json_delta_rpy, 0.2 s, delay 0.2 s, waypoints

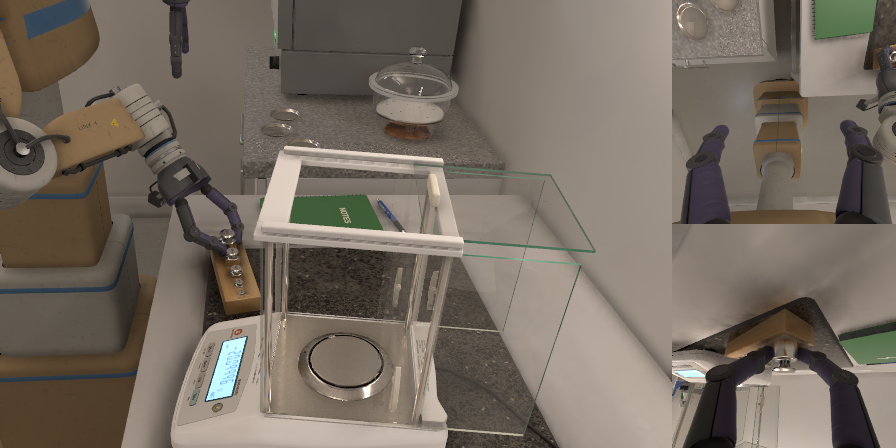R 367 -324 40, 58 -42 -70, 58 81 0, 21, tips 0 -18 145, 0 19 146. L 282 -37 250, 0 0 -100, 0 -100 0, 126, tips 0 75 146, 0 -74 147. Camera 405 -1136 568, 14 85 -52, 99 -12 7

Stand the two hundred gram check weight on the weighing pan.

{"right": {"position": {"x": 2.2, "y": -1.4, "z": 33.8}, "grip": 0.05, "thumb": {"thumb_x": 0.0, "thumb_y": 15.7, "thumb_z": -6.1}, "index": {"index_x": 0.0, "index_y": -22.7, "index_z": -9.3}}, "left": {"position": {"x": 0.1, "y": 0.1, "z": 0.1}, "rotation": {"roll": -0.1, "pitch": -0.1, "yaw": 0.0}}}
